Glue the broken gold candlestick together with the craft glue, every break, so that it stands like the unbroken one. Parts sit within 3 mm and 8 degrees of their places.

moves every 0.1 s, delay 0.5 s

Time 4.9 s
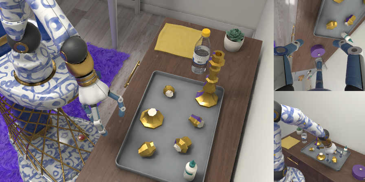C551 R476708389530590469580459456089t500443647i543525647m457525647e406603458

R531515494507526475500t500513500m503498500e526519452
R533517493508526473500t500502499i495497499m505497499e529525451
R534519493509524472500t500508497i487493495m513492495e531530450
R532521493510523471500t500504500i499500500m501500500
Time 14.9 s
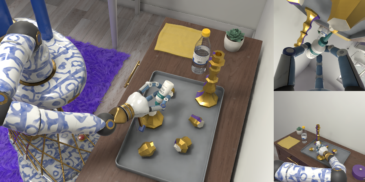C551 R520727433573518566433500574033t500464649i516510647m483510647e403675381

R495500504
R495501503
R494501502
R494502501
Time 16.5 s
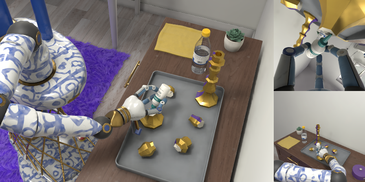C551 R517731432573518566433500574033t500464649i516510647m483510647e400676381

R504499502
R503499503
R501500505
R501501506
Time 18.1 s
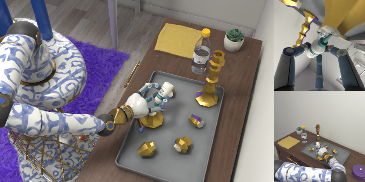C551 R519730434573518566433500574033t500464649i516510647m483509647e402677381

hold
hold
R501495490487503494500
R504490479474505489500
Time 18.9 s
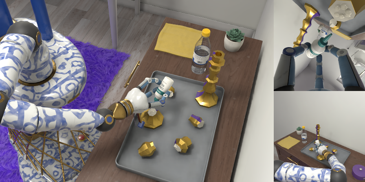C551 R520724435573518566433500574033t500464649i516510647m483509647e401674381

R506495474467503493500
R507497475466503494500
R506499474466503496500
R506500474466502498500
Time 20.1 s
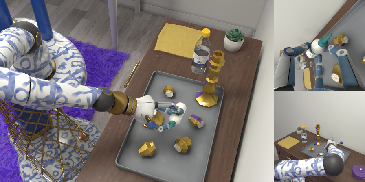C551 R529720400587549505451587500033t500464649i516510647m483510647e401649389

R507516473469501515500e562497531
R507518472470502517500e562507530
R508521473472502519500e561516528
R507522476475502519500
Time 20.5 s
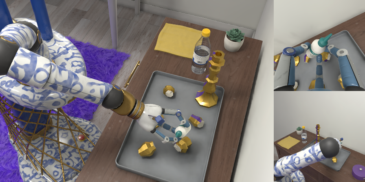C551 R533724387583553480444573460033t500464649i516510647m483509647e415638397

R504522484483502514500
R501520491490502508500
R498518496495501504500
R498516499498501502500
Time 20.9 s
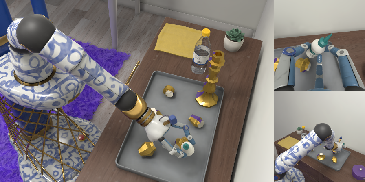C551 R537731374572554456433536435033t500464649i516510647m483509647e436633410

R498512500
R498507500
hold
R498502501
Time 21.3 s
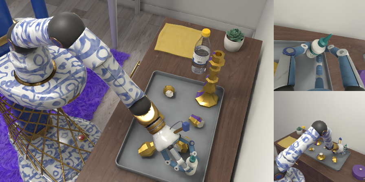C551 R539739366560554441428504430033t500464649i516510647m483509647e451638418

hold
hold
Rt500509498i501500500m500501500
Rt500503499i500501500m499500500
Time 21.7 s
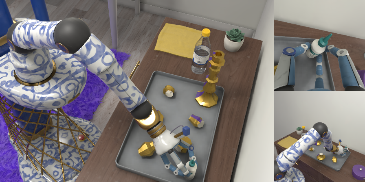C551 R539744365559553440428502431033t500464649i516510647m483509647e454642417

Rt500499500
Rt500497500i500499500m498499500
Rt500497500i501499500m498500500
Rt500497500i502500500m497501500
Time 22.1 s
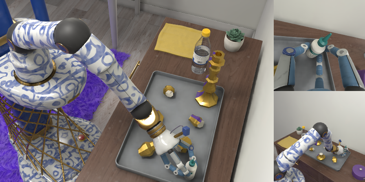C551 R539744365559553440428502431033t500464649i516509647m484509647e454642417

Rt500496500i506503500m493503500
Rt500494499i514508500m486508500
Rt500491498i518510500m483510500
Ri516509500m485509500
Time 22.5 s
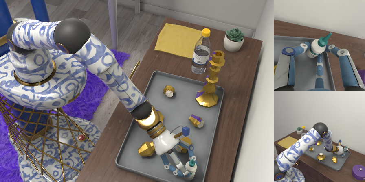C551 R539744365559554440428502431037t500462649i517511647m483510647e454642417

Rt500497499
Rt500502499
Rt500504500
hold
R497499502t500502500
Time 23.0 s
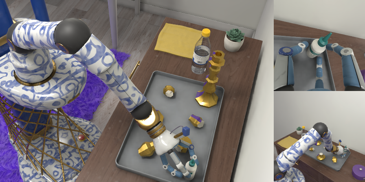C551 R539744365559554440428502431057t500456648i528517647m471517647e454642417

R490492510499499501500
R481485517499498503500
R477482520498493507500
R477483519496487513500
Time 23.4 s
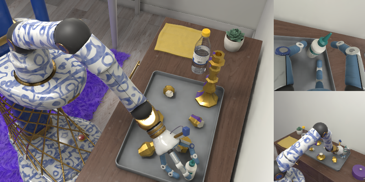C551 R539744365559554440428502431073t500454647i538522647m463522647e454642417

R477484517494481518500
R478484516493477520500
R478486513493475521500
R479487512493473520500
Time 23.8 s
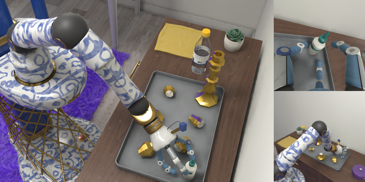C551 R537742368559554440429500430072t500456647i538522647m462522647e451637419

R479489512493472519500
R480490511493471517500
R482493510493470516500
R482494508493470515500
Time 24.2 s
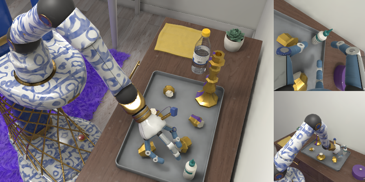C551 R528735375560562449447482417072t500456647i538522647m462522647e443625426

R483495507493469513500
R484497506494468512500
R485498504495468510500
R487499503495467509500
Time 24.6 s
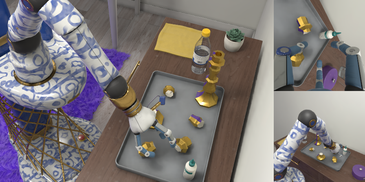C551 R518729382557575466496462408072t500456647i538522647m462522647e433618429

R488500502496467507500
R488502500496467506500
R489504498497466504500
R491505497497466503500
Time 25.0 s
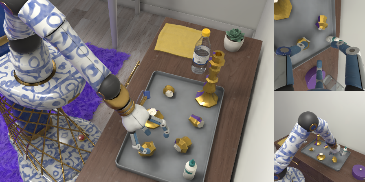C551 R512728385553583483543456421072t500456647i538522647m462522647e422617423

R492507495498466502500
R493508495498466501500
R495511494499468499500
R496512494499470498500
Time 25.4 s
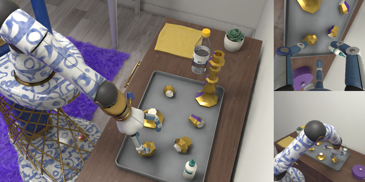C551 R507728386546589501579459454072t500456647i538522647m462522647e413622412

R498514496500478498500
R501513500500487499500
R501509502500494499500
R501505502499497499500
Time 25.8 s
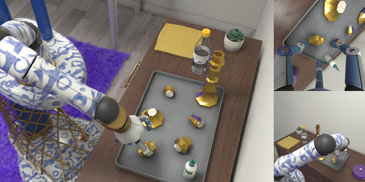C551 R503731385538591519592461500072t500456647i538522647m462522647e408635399

hold
R499501501500500500500
R499500501
hold
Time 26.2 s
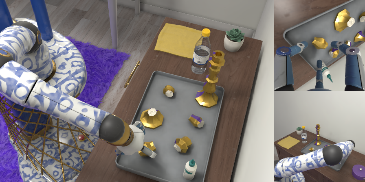C551 R503736383532590530587459529072t500456647i538522647m462522647e409646391

hold
hold
R502509505499500501500t500505500i495497500m504497500
R505518509
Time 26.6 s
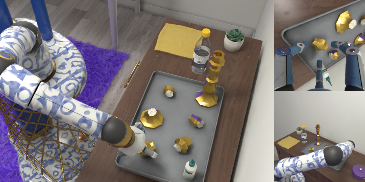C551 R503738383531590531585459533072t500456647i538522647m462522647e410647391

R506521510499500501500t500505500m504497500
R504517507i496498499m504498500
R503513506t500507499i491495498m509495498
R502509504t500501500i500500499m501500500
R500504503
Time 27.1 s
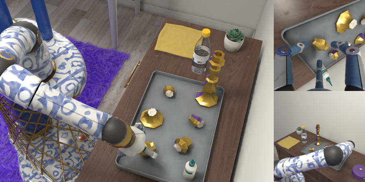C551 R503738383531590531585459533072t500456647i538522647m462522647e411648390

R499501502i504502501
hold
hold
hold
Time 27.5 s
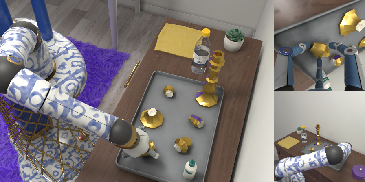C551 R506747387529591530586461533058t500462647i531518646m468518647e415651390

hold
hold
hold
R500499501
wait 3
Rt500506500i495497500m505497500
Rt500511500i490494500m510494500
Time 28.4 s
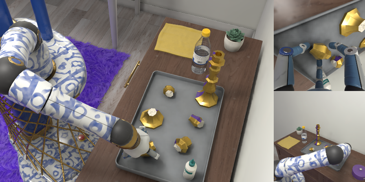C551 R507748387529591530586461533060t500462647i533519647m468519647e415651390

Rt500512500i489494500m511494500
Rt500502499i497498499m503498499
Rt500503498i493496497m507496497
Rt500507496i488493494m512493494
Rt500509497
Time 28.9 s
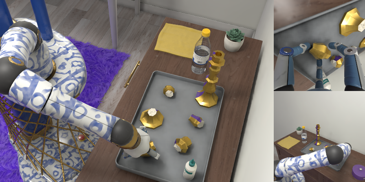C551 R507748387529591530586461533058t500463647i532519647m468519647e416651390

hold
Ri489495496
hold
hold
R499488503502504500500e507510497
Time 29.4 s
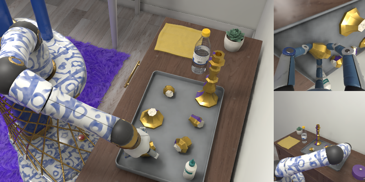C551 R507748387529591530586461533046t500469646i527515646m473515647e416651390

R499478505505509501500
R499479509511518503500i492496497m510493496
R500487512517525504500
R500491514520528504500
R499492514521529505500m509492496
R499492515522529506500
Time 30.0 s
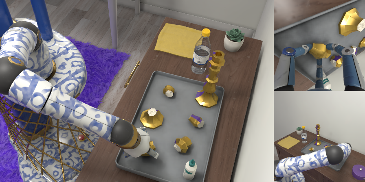C551 R507746388530590531587461531043t500470646i525514645m474516646e415651390

R500492515523529506500
R500491514524528506500i493495497m509492496
R499491514525527505500
R499492514525526505500
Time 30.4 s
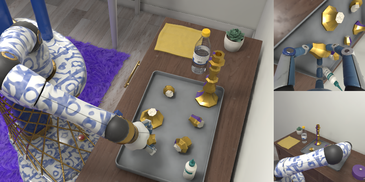C551 R507740392536585538593464493043t500470646i524515645m474516646e412648391

R499492515525525506500
R500492515526524506500i494495498
R500493515527524506500e494522489
R499494514528523505500e492523489
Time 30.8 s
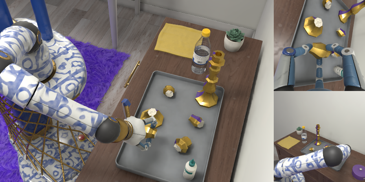C551 R508737398546576546584480450043t500470646i524515645m474515646e407647391

R498494514529522505500e493525489
R499495515529521505500e493527489
R499497515529520504500e492531489
R499498515530519503500i494495498m509491496
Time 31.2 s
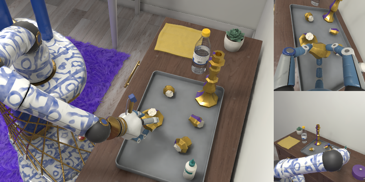C551 R509732404560561552555516418043t500470646i524514645m474515646e401648390

R499500514531518503500
R499501514531517503500
R499503515532516502500
R499505515532515501500
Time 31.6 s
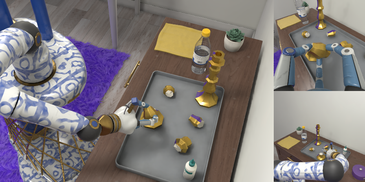C551 R509729410572546552523555420043t500470646i524514645m474515646e393655387

R499507514531513501500
R499510512524509501500
R499511509516506500500
R499509505509504499500t500509497i495495498m509491496
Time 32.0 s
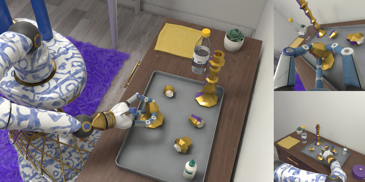C551 R510728416584528547500586448043t500470646i524514645m474515646e383671383

R499506503504502500500
hold
R499501502500500500500
hold
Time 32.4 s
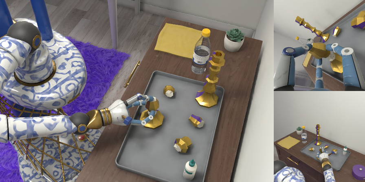C551 R511730421592511538492599490043t500470646i524514645m474515646e374697385

hold
R499501501
Rt500510497i496495499m509490496
hold
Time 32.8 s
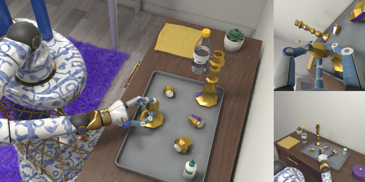C551 R511732422593508536492600499043t500470646i524514645m474515646e373705387

hold
R499501502
R499502502
hold
hold
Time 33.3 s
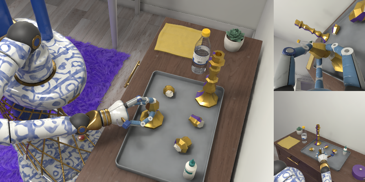C551 R511733422593507536493600499043t500470646i525514646m474515646e373706387

hold
R498502502500503502500
R498503503499506504500
R498503504499508505500
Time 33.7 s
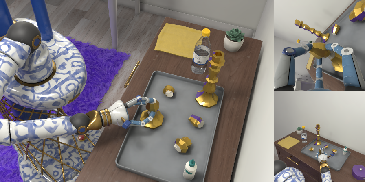C551 R511733423593507536493600499043t500470646i525514646m474515646e373706387

R499503505499508505500
R499504505499507505500
R498504504499507504500
R498504502499505503500e509513504
R499504502e510499495
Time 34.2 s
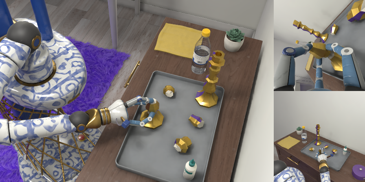C551 R511733423594510532490599498043t500470646i525514646m474515646e371711389

R499504501e510492490
Re510492490
hold
R499502502
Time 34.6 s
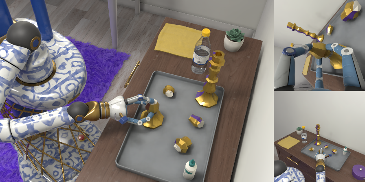C551 R511735423596517521483599498043t500470646i525514646m474515646e368727397

hold
hold
hold
R499500500
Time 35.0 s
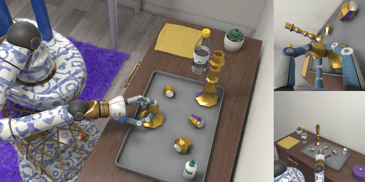C551 R511736423596518519482598498043t500470646i525514646m474515646e368727397

Re511490490
R499501500
R499502501e511492491
R499503502e511494492
R499503502
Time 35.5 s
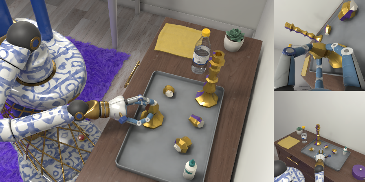C551 R511736423596518519482598498043t500470646i525514646m474515646e368727397

R499503501
R499503501t499509497i496496498m508490496
R499503501
R499503501
